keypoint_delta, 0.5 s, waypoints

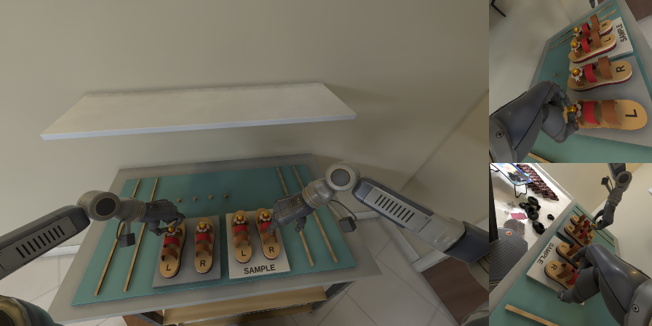R 119 531 277, 0 100 0, -99 0 -12, 43, tips 15 7 125, 15 87 125, 7 43 74, -10 40 66, -22 39 59. L -241 583 310, -1 100 -1, -82 -2 -58, 3, tips 18 -34 105, 18 -60 107, 6 -43 71, -10 -40 63, -21 -40 56. Base. Camera 670, 0 68 73, 100 0 0

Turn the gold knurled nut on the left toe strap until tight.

R500500500496500499505500500t500499500m500500500r500500500l500500500 L504500498504500524500500482t500496499i501504499m500500494r500500496l500499497 B500500500
